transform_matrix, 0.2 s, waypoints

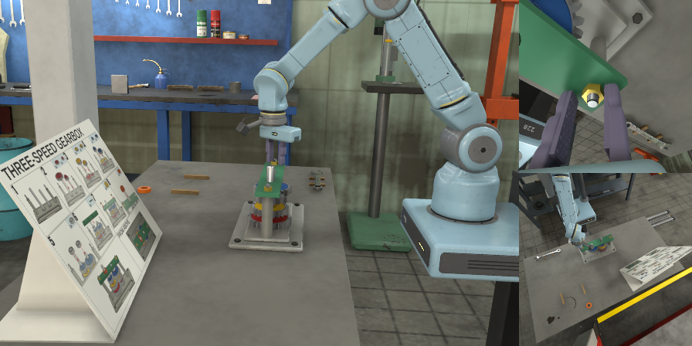R 537 -48 141, 0 0 -100, 79 -61 0, 27. Base. Camera 494 1226 448, 6 -96 -26, -100 -6 2
matrix: 0.609 0.793 -0.002 0.537 0.793 -0.609 -0.001 -0.048 -0.002 -0.001 -1.000 0.141; gripper: 0.027
base: 0.000 0.000 0.000

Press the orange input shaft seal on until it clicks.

matrix: 0.517 0.856 0.014 0.558 0.856 -0.517 -0.006 -0.057 0.002 0.016 -1.000 0.171; gripper: 0.030
